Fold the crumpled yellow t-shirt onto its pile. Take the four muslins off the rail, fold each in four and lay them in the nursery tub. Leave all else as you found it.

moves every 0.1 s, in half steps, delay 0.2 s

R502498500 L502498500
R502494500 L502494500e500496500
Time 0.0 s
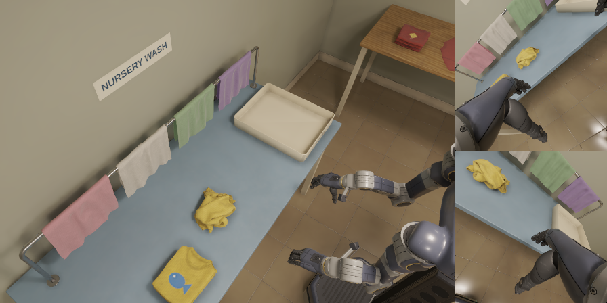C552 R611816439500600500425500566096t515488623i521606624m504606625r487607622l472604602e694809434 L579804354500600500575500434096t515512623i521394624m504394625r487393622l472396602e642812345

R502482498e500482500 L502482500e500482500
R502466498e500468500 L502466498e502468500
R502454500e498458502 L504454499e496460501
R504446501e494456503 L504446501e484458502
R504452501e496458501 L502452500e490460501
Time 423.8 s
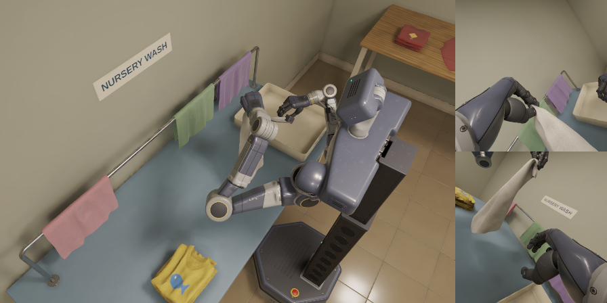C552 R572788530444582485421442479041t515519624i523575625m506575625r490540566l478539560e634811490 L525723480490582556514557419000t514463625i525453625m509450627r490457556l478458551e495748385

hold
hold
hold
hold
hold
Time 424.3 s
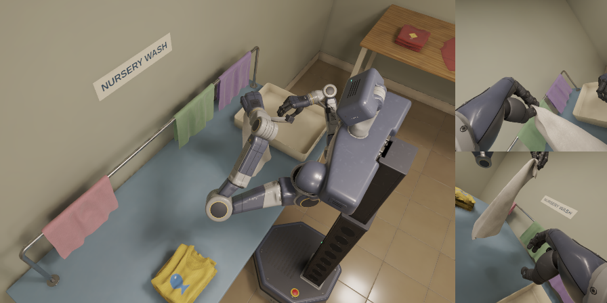C552 R572788530444582485421442479041t515519624i523575625m506575625r490540566l478539560e634811490 L525723480490582556514557419000t514463625i525453625m509450627r490457556l478458551e495748385

hold
hold
hold
hold
hold
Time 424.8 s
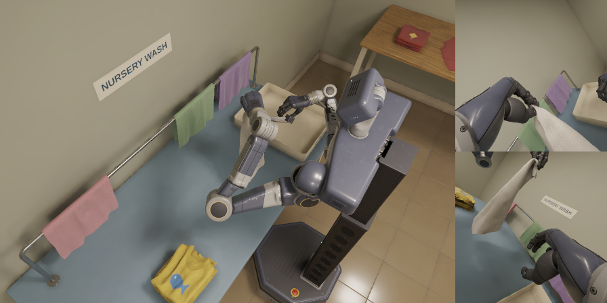C552 R572788530444582485421442479041t515519624i523575625m506575625r490540566l478539560e634811490 L525723480490582556514557419000t514463625i525453625m509450627r490457556l478458551e495748385

hold
hold
hold
hold
hold
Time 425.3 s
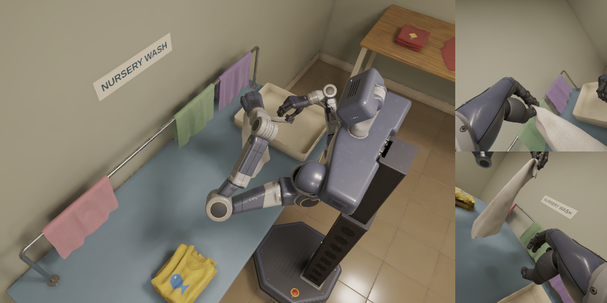C552 R572788530444582485421442479041t515519624i523575625m506575625r490540566l478539560e634811490 L525723480490582556514557419000t514463625i525453625m509450627r490457556l478458551e495748385

hold
hold
hold
hold
hold
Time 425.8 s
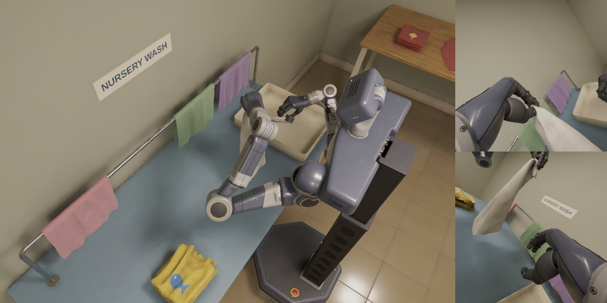C552 R572788530444582485421442479041t515519624i523575625m506575625r490540566l478539560e634811490 L525723480490582556514557419000t514463625i525453625m509450627r490457556l478458551e495748385

hold
hold
hold
hold
hold
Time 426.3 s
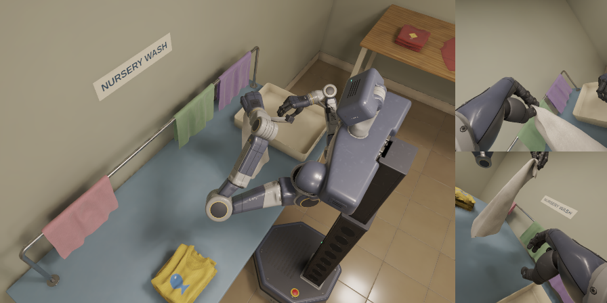C552 R572788530444582485421442479041t515519624i523575625m506575625r490540566l478539560e634811490 L525723480490582556514557419000t514463625i525453625m509450627r490457556l478458551e495748385

hold
hold
hold
hold
hold
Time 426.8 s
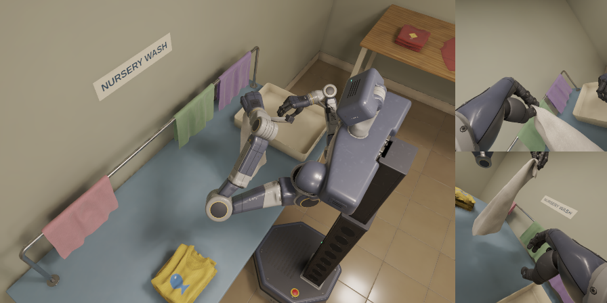C552 R572788530444582485421442479041t515519624i523575625m506575625r490540566l478539560e634811490 L525723480490582556514557419000t514463625i525453625m509450627r490457556l478458551e495748385

hold
hold
hold
hold
hold
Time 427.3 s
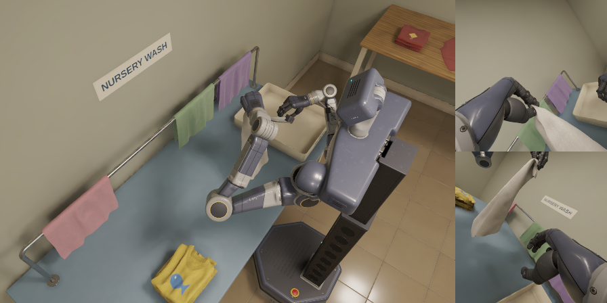C552 R572788530444582485421442479041t515519624i523575625m506575625r490540566l478539560e634811490 L525723480490582556514557419000t514463625i525453625m509450627r490457556l478458551e495748385

hold
hold
hold
hold
hold
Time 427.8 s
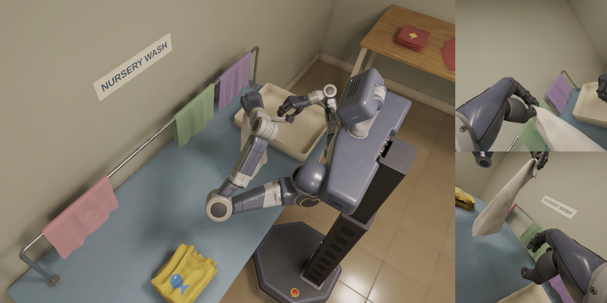C552 R572788530444582485421442479041t515519624i523575625m506575625r490540566l478539560e634811490 L525723480490582556514557419000t514463625i525453625m509450627r490457556l478458551e495748385

hold
hold
hold
hold
hold
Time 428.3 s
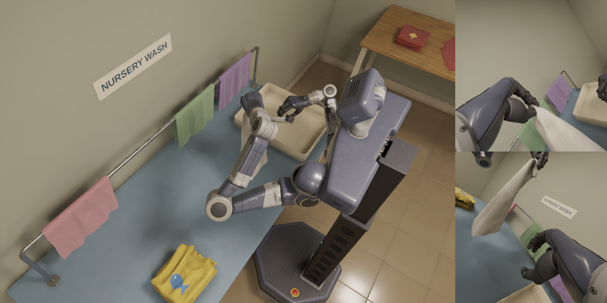C552 R572788530444582485421442479041t515519624i523575625m506575625r490540566l478539560e634811490 L525723480490582556514557419000t514463625i525453625m509450627r490457556l478458551e495748385

hold
hold
hold
hold
hold
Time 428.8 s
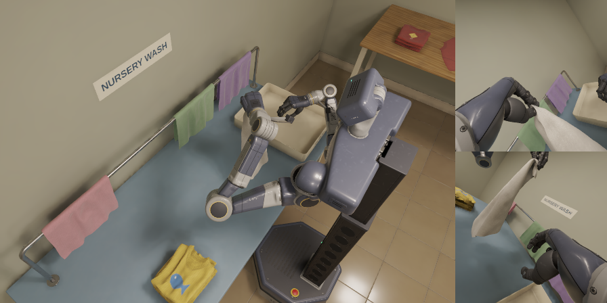C552 R572788530444582485421442479041t515519624i523575625m506575625r490540566l478539560e634811490 L525723480490582556514557419000t514463625i525453625m509450627r490457556l478458551e495748385

hold
hold
hold
R493502493489504494500t500493500i500507500m500507500 L500494498
R482504487477506489500t500485500i500515500m500515500 L497490495
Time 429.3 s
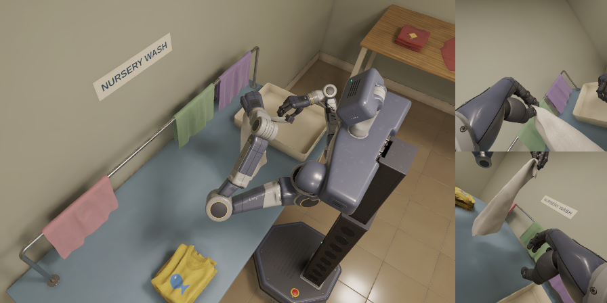C552 R572788530444582485421442479041t515519624i523575625m506575625r490540566l478539560e634811490 L525723480490582556514557419000t514463625i525453625m509450627r490457556l478458551e495748385

R478506485472508486500t500486500i500514500m500514500 L495488495
R478508485472508486500 L495488495
R478508485474508486500 L497488495
R478508483474508486500 L497488495
R478510483472508486500 L497488495
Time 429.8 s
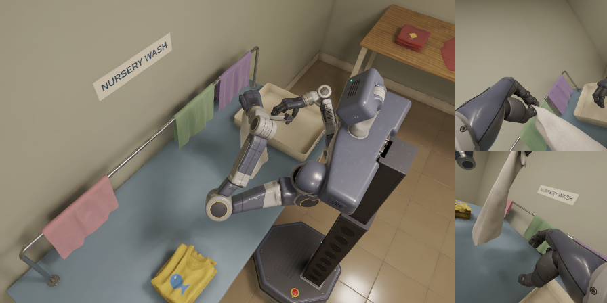C552 R566790525453583468413450498072t515503624i523591625m506590625r490540566l478539560e633811491 L523721479490582556514557419000t514463625i525453625m509450627r490457556l478458551e495747385

R478510481472508486500 L495490493
R477510479474508486500 L495490493
R477512479474508486500 L497488495
R479512479474508486500 L497488495
R479514479474506486500 L497488495
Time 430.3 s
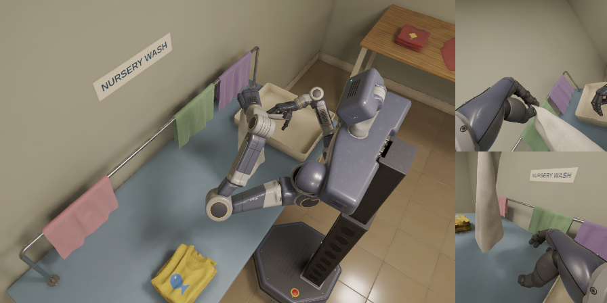C552 R560793520462577450408465516073t515503624i523591625m506591625r490540566l478539560e633811490 L521718478490582556514557419000t514463625i525453625m509450627r490457556l478458551e495746385

R477514477471506490500 L497488495
R477514477471504494500 L497488495500502500500
R477516477470502498500 L497490495
R477518475470500500500 L495490495
R478520473467500502500 L495488495
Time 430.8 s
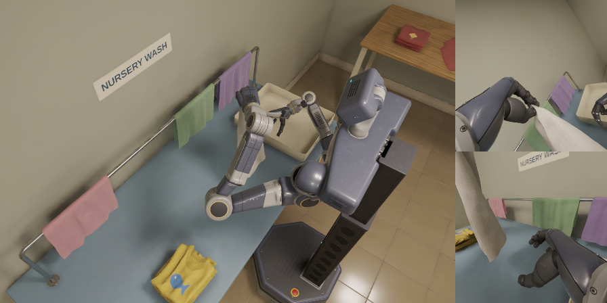C552 R553797513465564431406479528073t515503624i523591625m506591625r490540566l478539560e632811488 L520715477490582556514557419000t514463625i525453625m509450627r490457556l478458551e495744385

R478520473467500502500 L497488495
R478520473469500502500 L497488495
R476522470469500502500 L497488495
R474524468467500502500 L497488495
R474524468469500502500 L497488495
